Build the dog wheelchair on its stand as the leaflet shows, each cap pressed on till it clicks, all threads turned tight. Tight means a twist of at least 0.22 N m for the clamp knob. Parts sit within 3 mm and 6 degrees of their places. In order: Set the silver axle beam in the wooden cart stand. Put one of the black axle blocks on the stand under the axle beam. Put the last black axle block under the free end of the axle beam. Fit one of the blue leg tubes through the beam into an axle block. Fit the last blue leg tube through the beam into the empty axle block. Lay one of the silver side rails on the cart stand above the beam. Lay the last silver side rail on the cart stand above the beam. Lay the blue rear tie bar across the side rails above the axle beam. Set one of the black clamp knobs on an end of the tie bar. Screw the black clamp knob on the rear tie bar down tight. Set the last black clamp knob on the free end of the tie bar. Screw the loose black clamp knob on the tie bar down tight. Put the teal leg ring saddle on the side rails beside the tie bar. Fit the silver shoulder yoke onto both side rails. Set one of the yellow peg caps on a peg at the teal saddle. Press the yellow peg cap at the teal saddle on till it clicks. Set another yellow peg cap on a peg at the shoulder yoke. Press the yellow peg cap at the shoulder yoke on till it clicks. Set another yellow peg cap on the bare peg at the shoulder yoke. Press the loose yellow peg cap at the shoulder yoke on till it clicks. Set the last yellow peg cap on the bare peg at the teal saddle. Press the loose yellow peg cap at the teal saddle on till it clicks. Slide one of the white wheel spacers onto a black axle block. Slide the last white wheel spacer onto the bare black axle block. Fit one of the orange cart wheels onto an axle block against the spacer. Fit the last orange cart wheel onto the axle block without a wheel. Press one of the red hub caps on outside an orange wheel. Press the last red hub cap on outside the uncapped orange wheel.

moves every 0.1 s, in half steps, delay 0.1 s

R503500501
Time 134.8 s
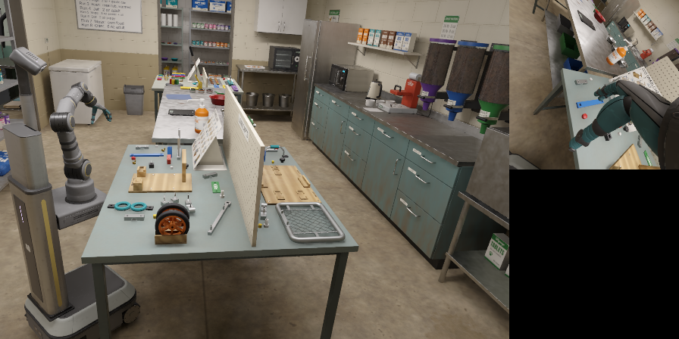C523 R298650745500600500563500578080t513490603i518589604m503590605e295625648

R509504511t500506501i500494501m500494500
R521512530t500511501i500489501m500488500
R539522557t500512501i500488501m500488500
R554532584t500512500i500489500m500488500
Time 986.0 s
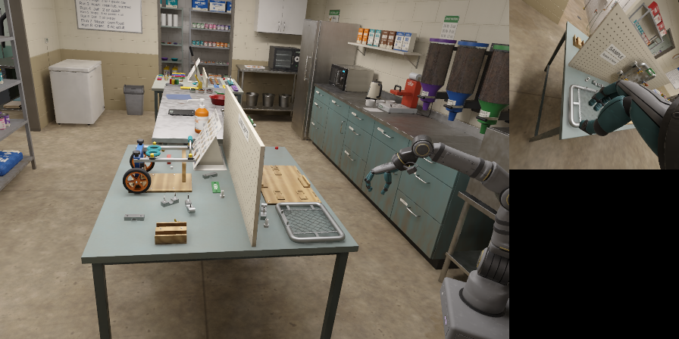C523 R619634543499600500411499547031t512517604i518561605m503561605e709614507

B513479501
B515476502
B517472502
B518468502
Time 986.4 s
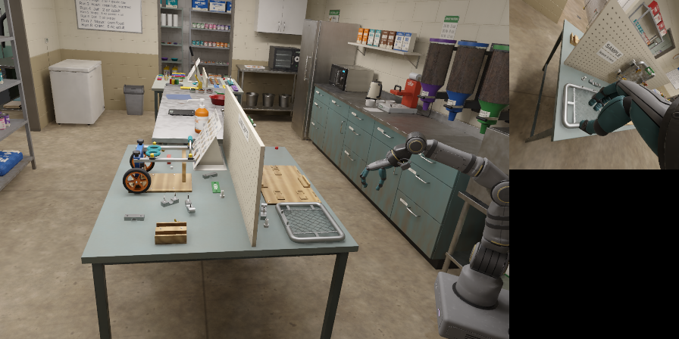C523 R617634551499600500411499546031t512517604i518561605m503561605e708614515

B521465502
B523462502
B525459502
R490500502 B526455503
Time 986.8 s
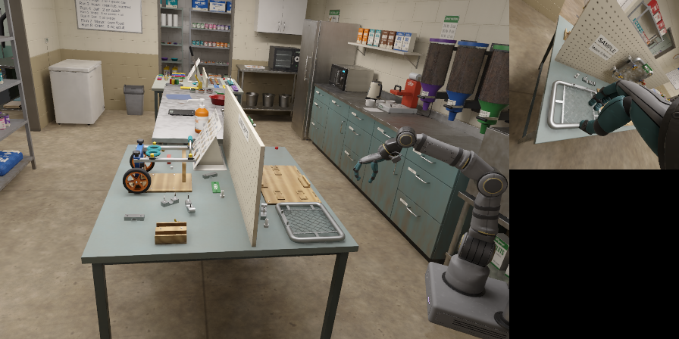C523 R614634570499600500411499546031t512517604i518561605m503561605e705614537

B528452503
B530450503
B532447503
B533445504
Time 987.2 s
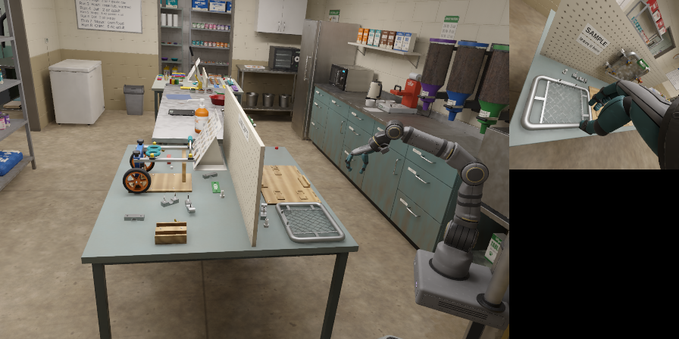C523 R611634589499600500411499545031t512517604i518561605m503561605e702614554

B535444504
R517492510 B535441503
R506500500 B536439503
R504504498499500498500 B537438504
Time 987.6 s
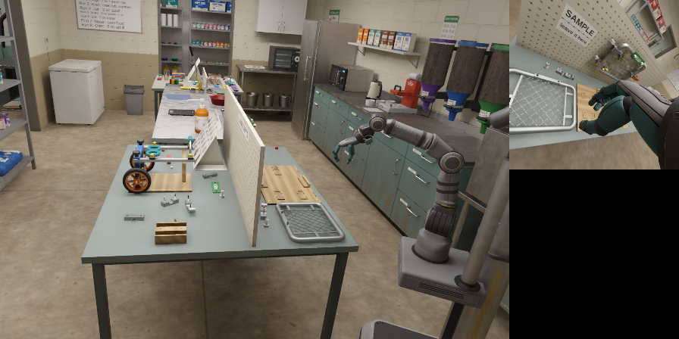C523 R604634615499600500410499544031t512517604i518561605m503561605e699614584

B538437504
R500500500 B539435504
B540434504
B540433504
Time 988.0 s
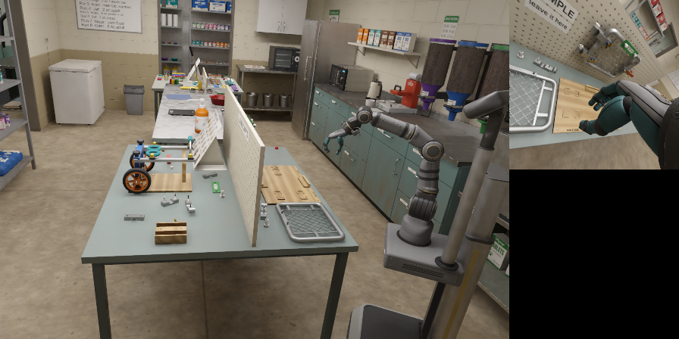C523 R599634644500600500410500543031t512517604i518561605m503561605e695614615

B540433504
B541432505
B541432505
B540433504
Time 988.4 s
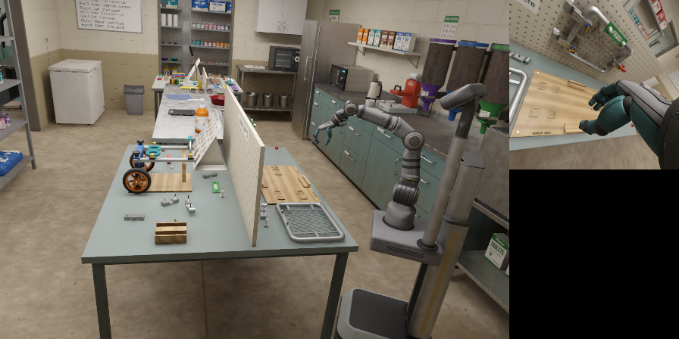C523 R591634678500600500409500542031t512517604i518561605m503561605e687614655

B540433504
B540434504
B540434504
B539436504
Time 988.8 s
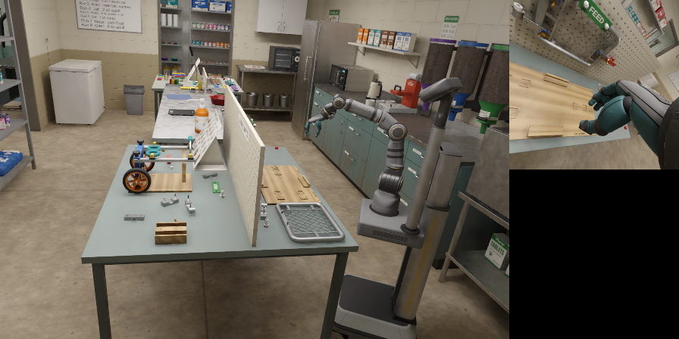C523 R584634709500600500409500541031t512517604i518561605m503561605e680614687

B538437504
B537438504
B536439504
B535442503
